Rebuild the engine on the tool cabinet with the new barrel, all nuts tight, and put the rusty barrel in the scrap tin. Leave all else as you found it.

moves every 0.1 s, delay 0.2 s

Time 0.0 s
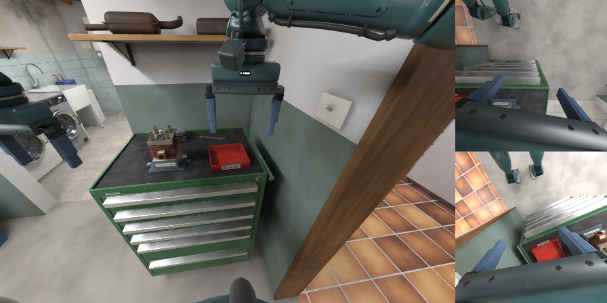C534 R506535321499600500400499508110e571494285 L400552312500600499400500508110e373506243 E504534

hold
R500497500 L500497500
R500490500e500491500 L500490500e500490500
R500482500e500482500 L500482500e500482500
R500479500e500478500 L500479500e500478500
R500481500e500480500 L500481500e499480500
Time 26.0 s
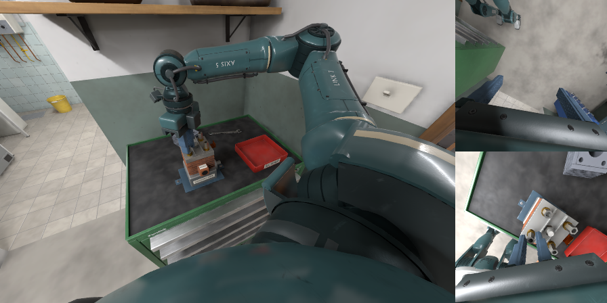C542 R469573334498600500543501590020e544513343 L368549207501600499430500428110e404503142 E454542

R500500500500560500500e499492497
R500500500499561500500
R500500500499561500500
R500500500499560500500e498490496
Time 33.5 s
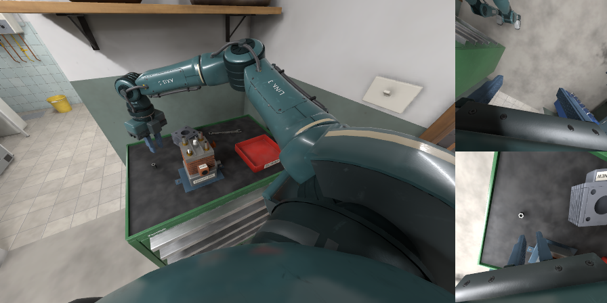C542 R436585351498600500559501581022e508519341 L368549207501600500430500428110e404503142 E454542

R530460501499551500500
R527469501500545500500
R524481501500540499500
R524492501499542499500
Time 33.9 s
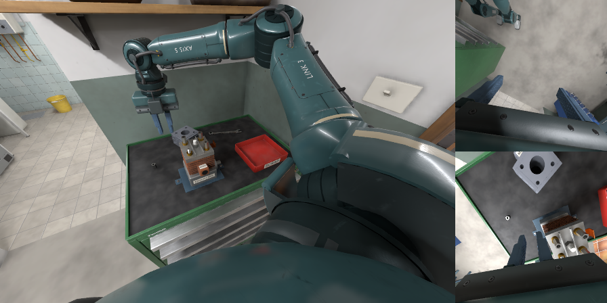C542 R450567352498600500599502517022e523506340 L368549207501600500430500428110e404503142 E454542

R527498501499548500500e527499501
R531500501500552500500e530503502
R532500501500553499500e531508503
R530502501500552500500
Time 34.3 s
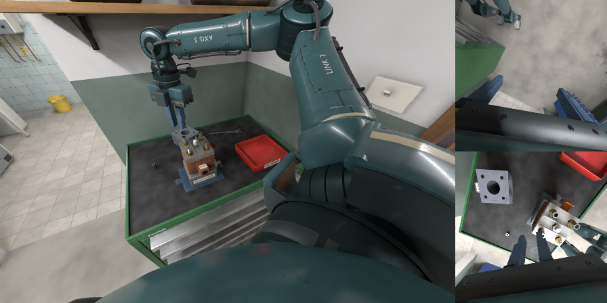C542 R461564352498600500588502452022e534503340 L368549207501600500430500428110e404503142 E454542

R528504501499548500500
R520510500499535500500
R512516500500521499500
R505519500500509499500
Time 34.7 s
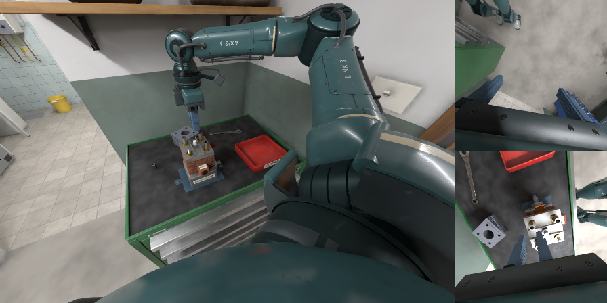C542 R474566352498600500534501406022e547506340 L368549207501600500430500428110e404503142 E454542

R501518500
R500511500
R500504500500500500478
hold
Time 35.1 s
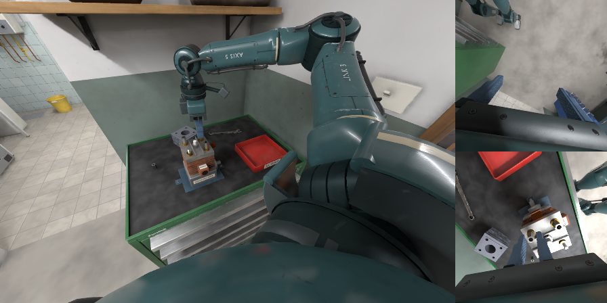C542 R476573352499600500522500402022e550509341 L368549207501600500430500428110e404503142 E454542

R500500500
hold
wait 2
R500500500500475500500
R500500500500451500500e502512504
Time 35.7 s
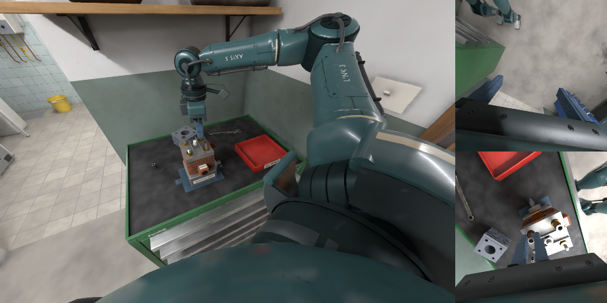C542 R475573352499600500522501402013e550509341 L368549207501600500430500428110e404503142 E454542

R500500500500441500500
R500500500500440500500
R500500500500440500500
R500500500500440500500e500503501
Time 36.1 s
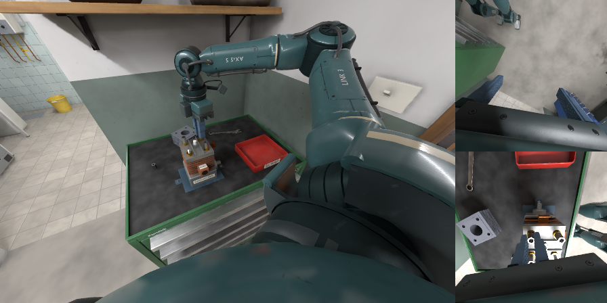C542 R476573352499600500571501430013e550513342 L368549207501600499430500428110e404503142 E454542

R500500500500441500500
R500500500500441500500
R500500500500440500500
R500500500500440500500e499503501
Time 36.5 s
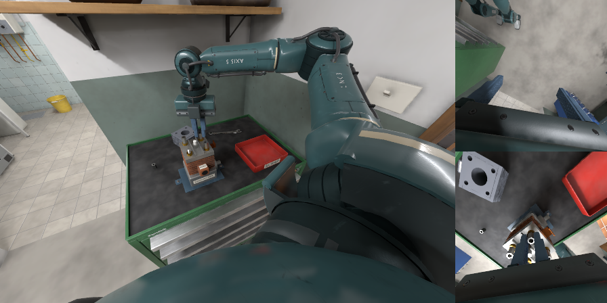C542 R476573352499600500599501511013e550515343 L368549207501600500430500428110e404503142 E454542

R500500500500441500500
R500500500501441500504
R500500500501440500500e499503501
R500500500500440500500
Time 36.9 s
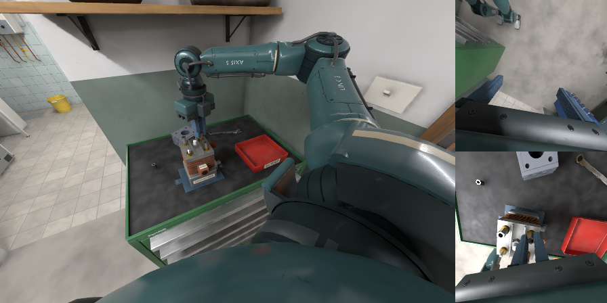C542 R475573352499600500555501584013e550517344 L368549207501600500430500428110e404503142 E454542

R500500500500440500500
R500500500500441500500e501501500
R500500500500440500500
R500500500500440500500
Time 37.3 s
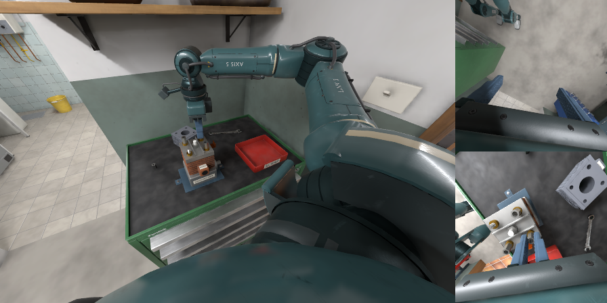C542 R476573352499600500470499595013e550519344 L368549207501600500430500428110e404503142 E454542

R500500500500441500500
R500499500500440500500e501501500
R500499500500440500500
R499499500500440500500
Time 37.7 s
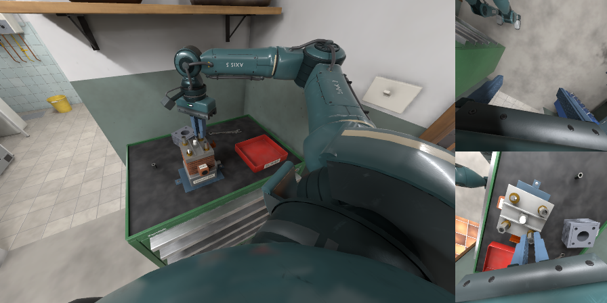C542 R476573352499600500407499537013e550520344 L368549207501600500430500428110e404503142 E454542

R499499500500441500500
R499499500500441500500e501500500
R499499500500441500500
R499499500500444501500
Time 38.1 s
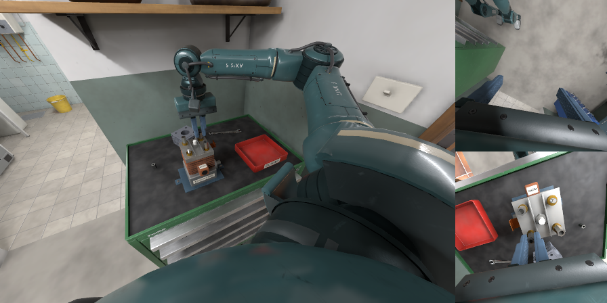C542 R475573352499600500413499451013e550522345 L368549207501600500430500428110e404503142 E454542

R499500500500465501500
R499500500500487500500
hold
hold
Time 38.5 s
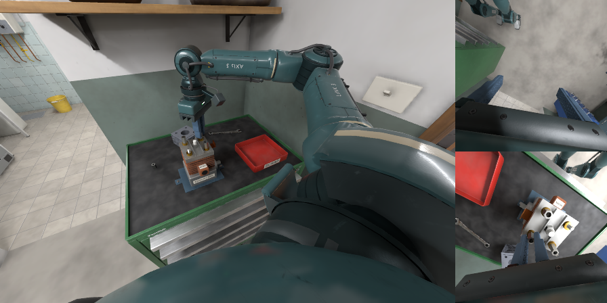C542 R476573352499600500469500405013e550522345 L368549207501600499430500428110e404503142 E454542

R499500500500526500510
R499500500500550500507e501496499
R500500500500560500500
R500500499500560500500
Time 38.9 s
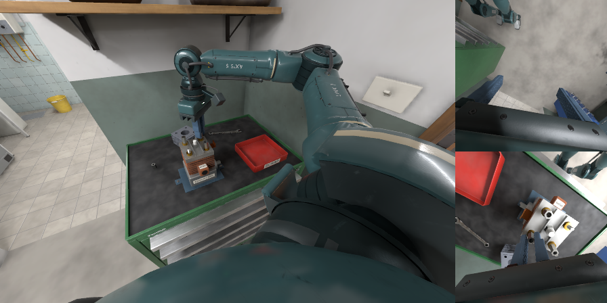C542 R475573352499600500457500410019e550522345 L368549207501600499430500428110e404503142 E454542

R501500499500560500500e501496499
R500500500500560500500
R500500500500561500500
R500500500500560500500e501496499
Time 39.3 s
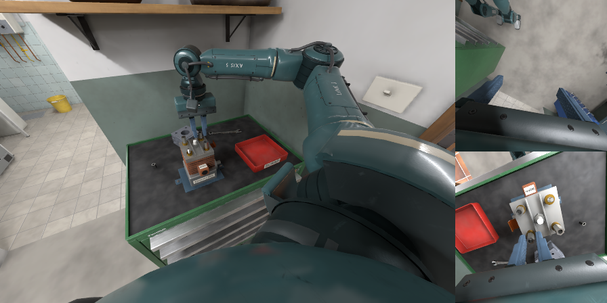C542 R475573352499600500403499476020e550521344 L368549207501600500430500428110e404503142 E454542

R500500500500560500500
R500500500500560501500
R501500500500561501500e500497499
R501500501500560500500
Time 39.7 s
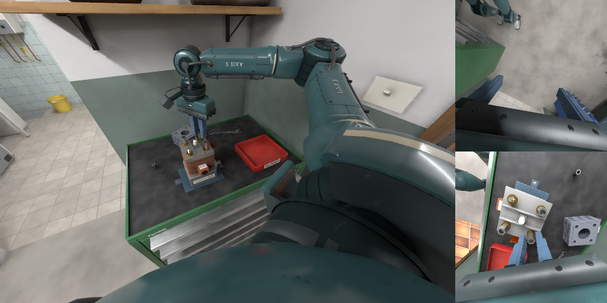C542 R475573352499600500428499570020e550519344 L368549207501600499430500428110e404503142 E454542

R500500500500560500500
R499500500500560500500e500495499
R500500500500561500500
R500500500500560500500
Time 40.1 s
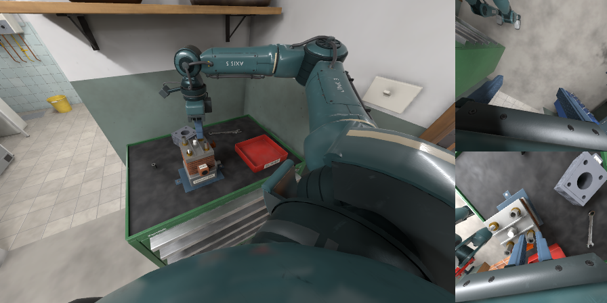C542 R476573352499600501498499600020e550518344 L368549207501600500430500428110e404503142 E454542

R500500500500560500500e500494498
R500499500500560500500
R500499500500560500500
R500500500500560500500
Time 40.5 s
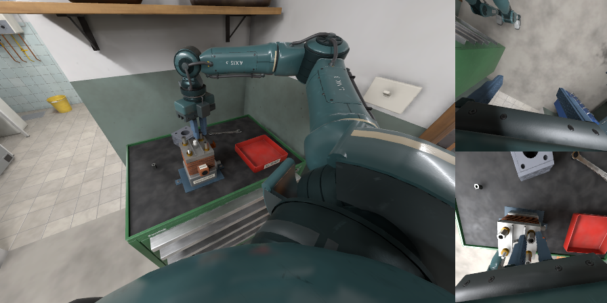C542 R475573352499600500577500564020e550516343 L368549207501600499430500428110e404503141 E454542

R500501500500560500500e500494498
R500500500500552500489
R500500500500511500500
R500500500500466500500
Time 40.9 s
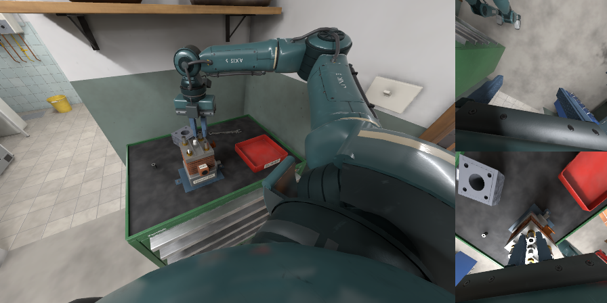C542 R475573352499600500598501480020e550514343 L368549207501600499430500428110e404503142 E454542

R500500500500444500500e501503501
R500500500500440500500
R500500500500440500495
R500500500500439500500
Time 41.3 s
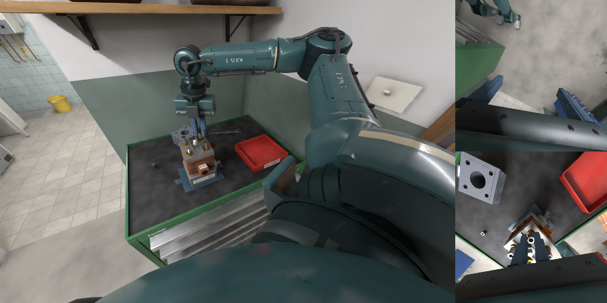C542 R475573352499600500600501506014e550515343 L368549207501600499430500428110e404503142 E454542

R499500500500439500500e500503501
R499500500500440500500
R499500500500440500500
R499500500500440500500e500503501
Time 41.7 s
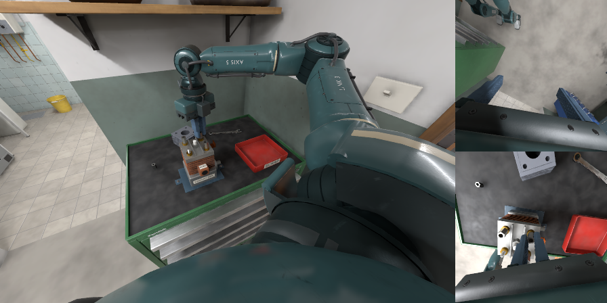C542 R476573352499600500558500582013e550517343 L368549207501600499430500428110e404503142 E454542

R499500500500440500500
R499500500500440500500
R499500500500440500500e500501500
R499500500500439500500
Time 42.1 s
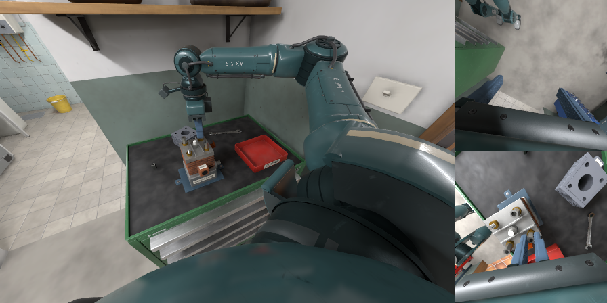C542 R476573352499600500473499596013e550519344 L368549207501600500430500428110e404503142 E454542

R499500499500439500500
R499500499500440500500
R499500499500440500500e499503501
R499500499500440500500
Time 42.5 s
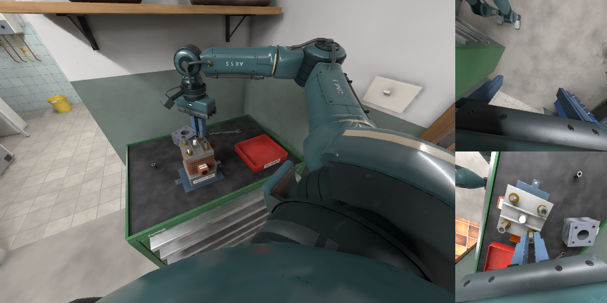C542 R476573352499600500408499538013e550520344 L368549207501600500430500428110e404503142 E454542

R499500499500440500500
R499500499500439500500e500501500
R500500499500439500500
R500500499500444500500
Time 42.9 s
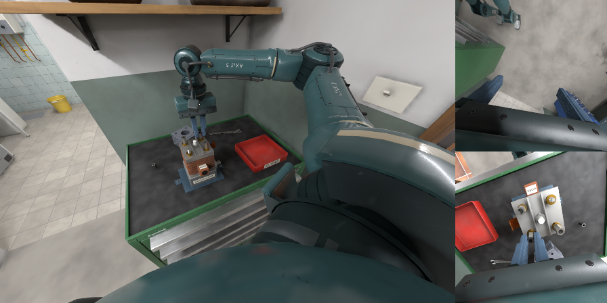C542 R475573352499600501412499453013e550522345 L368549207501600499430500428110e404503141 E454542

R500500499500464500500
hold
hold
hold
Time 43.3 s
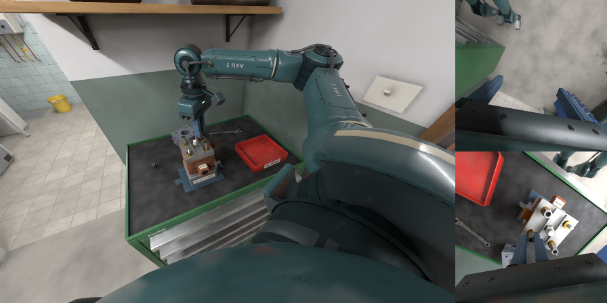C542 R476572352499600500468500405013e550522345 L368549207501600499430500428110e404503141 E454542

R500500500500525500510
R500500500500550500507e500495499
R500500500500560500500
R500500500500560500500
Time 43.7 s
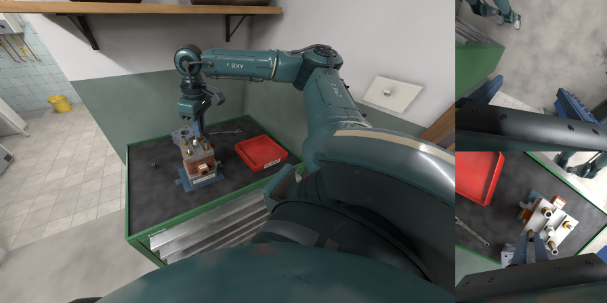C542 R476572352499600500457500410014e550523345 L368549207501600499430500428110e404503142 E454542

R500501500499560500500e500496499
R500500500499560500500
R500499500500560500500
R500500500500560500500
